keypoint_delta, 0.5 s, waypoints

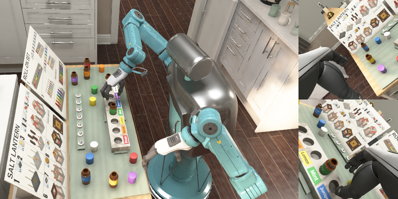R -55 881 945, -6 100 -4, -82 -7 -57, 50, tips 15 14 125, 22 79 125, 4 79 125. L 144 748 510, 0 100 0, 97 0 22, 96, tips 15 12 123, 21 -106 124, 4 -106 125. Base. Camera 996, 9 68 73, 99 -13 0

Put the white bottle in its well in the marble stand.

R460504683501499510505500490t500500500i500500500m500500500 L500500500500500500500500500 B500500500
